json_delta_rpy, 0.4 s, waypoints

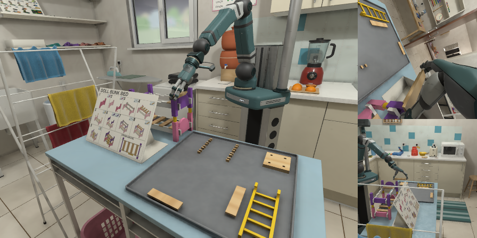R 566 185 256, 28 -23 -93, 70 71 3, 96, tips 12 -19 118, 24 122 115, 4 114 120. Base. Camera 850 930 462, -32 -87 -37, -93 36 -4

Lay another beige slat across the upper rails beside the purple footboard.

{"arm": {"position": {"x": -5.3, "y": 96.6, "z": -34.6}, "rotation": {"roll": 5.6, "pitch": 4.0, "yaw": 1.9}, "thumb": {"thumb_x": 1.4, "thumb_y": 2.1, "thumb_z": -0.1}, "index": {"index_x": 0.1, "index_y": 0.5, "index_z": -0.3}, "middle": {"middle_x": 0.0, "middle_y": -1.6, "middle_z": 0.3}}}
